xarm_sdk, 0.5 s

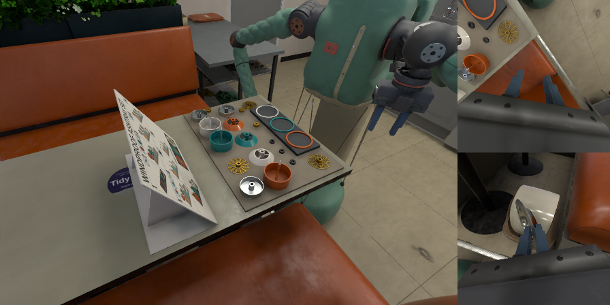R 315 -418 383, 82 3 -57, 21 -95 24, 10. L 510 332 986, 0 0 -100, -41 91 0, 41. Base. Camera 1152 432 1351, -49 -55 -68, -75 66 1
right.set_servo_cartesian([315.2, -418.3, 383.3, 157.1, -51.8, 30.6])
right.set_gripper_position(78)
left.set_servo_cartesian([509.6, 332.4, 985.9, 180.0, -0.1, -155.5])
left.set_gripper_position(317)
base.move(0.0, 0.0, 0.0)

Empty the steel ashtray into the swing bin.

right.set_servo_cartesian([287.5, -413.8, 419.8, 187.2, -54.7, -6.5])
right.set_gripper_position(43)
left.set_servo_cartesian([509.8, 332.4, 985.8, 180.0, -0.1, -155.5])
